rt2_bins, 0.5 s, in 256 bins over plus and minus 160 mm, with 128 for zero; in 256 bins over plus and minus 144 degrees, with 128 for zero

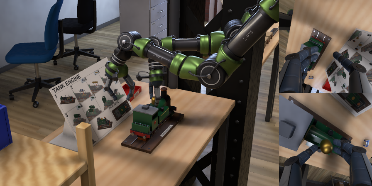R 608 44 1005, 9 -11 -99, 59 -79 14, 40, tips 0 -29 145, 12 28 147, -12 28 147. L 670 221 1083, -13 -6 -99, 92 37 -14, 38, tips 0 29 146, 12 -27 146, -12 -27 146. Base. Camera -81 1423 1756, 44 -79 -42, -88 -48 -2

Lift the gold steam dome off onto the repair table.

0 129 127 128 128 128 129 195 128 132 128 128 123 128 128 122 128 128 128 128 128 128 128 178 128 128 128 128 128 128 128 128 128 128 128 128
